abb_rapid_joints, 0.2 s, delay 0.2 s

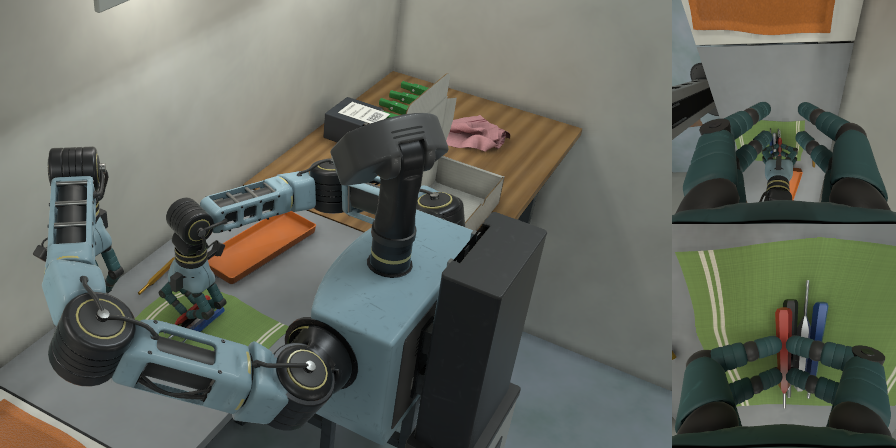R joints 76 24 -82 92 -103 93 69, 473 -52 10, 0 0 -100, -100 3 0, 3, tips 19 -9 108, 19 10 108, -19 9 108, -19 -9 108. L joints 116 40 -96 88 -70 102 47, 492 187 230, 0 0 -100, 100 -3 0, 27, tips 19 22 131, 19 -22 131, -19 -22 131, -19 22 131. Torso joints 574. Base. Camera -365 991 1162, 38 -73 -57, -86 -50 7
T_ROB_R: MoveAbsJ [76.4,23.7,-82.1,92.0,-102.6,92.8,68.8], vmax, fine, tool0;
T_ROB_R: g_MoveTo 2.5;
T_ROB_R: Set_thumb [18.6,-9.2,108.4];
T_ROB_R: Set_index [18.6,9.5,108.4];
T_ROB_R: Set_middle [-18.6,9.4,108.4];
T_ROB_R: Set_ring [-18.6,-9.4,108.2];
T_ROB_L: MoveAbsJ [116.5,40.4,-96.0,88.2,-69.9,101.7,47.3], vmax, fine, tool0;
T_ROB_L: g_MoveTo 27.3;
T_ROB_L: Set_thumb [18.6,22.0,131.3];
T_ROB_L: Set_index [18.6,-21.5,131.2];
T_ROB_L: Set_middle [-18.6,-21.5,131.2];
T_ROB_L: Set_ring [-18.6,21.7,130.9];
Set_torso [573.7];
Set_base [0.0,0.0,0.0];

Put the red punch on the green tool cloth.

T_ROB_R: MoveAbsJ [75.9,24.8,-82.3,95.1,-102.8,92.9,70.8], vmax, fine, tool0;
T_ROB_R: g_MoveTo 0.1;
T_ROB_R: Set_thumb [18.6,2.3,98.9];
T_ROB_R: Set_index [18.6,-8.5,92.4];
T_ROB_R: Set_middle [-18.6,-8.6,91.4];
T_ROB_R: Set_ring [-18.6,7.6,92.2];
T_ROB_L: Set_thumb [18.5,21.5,131.1];
T_ROB_L: Set_index [18.6,-21.9,131.3];
T_ROB_L: Set_middle [-18.6,-21.9,131.3];
T_ROB_L: Set_ring [-18.6,22.4,131.3];
Set_base [-0.2,-0.2,0.0];
